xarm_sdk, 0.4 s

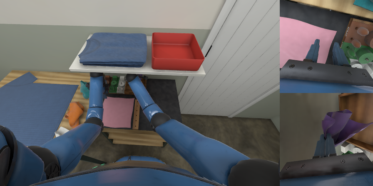R 756 76 162, 81 0 -59, -59 0 -81, 5. L 589 296 72, 0 0 -100, 100 0 0, 38. Head 3 54. Camera 103 4 794, 58 3 -81, 5 -100 0
right.set_servo_cartesian([755.8, 76.3, 161.7, -125.9, -0.1, -89.9])
right.set_gripper_position(43)
left.set_servo_cartesian([588.6, 296.1, 72.2, 180.0, -0.1, 90.1])
left.set_gripper_position(343)
head.move(2.9, 54.4)

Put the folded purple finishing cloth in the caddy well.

right.set_servo_cartesian([751.9, 72.3, 159.4, -125.8, -0.1, -89.8])
right.set_gripper_position(39)
left.set_servo_cartesian([588.5, 296.0, 72.3, 179.9, -0.1, 90.1])
left.set_gripper_position(348)
head.move(3.1, 54.4)
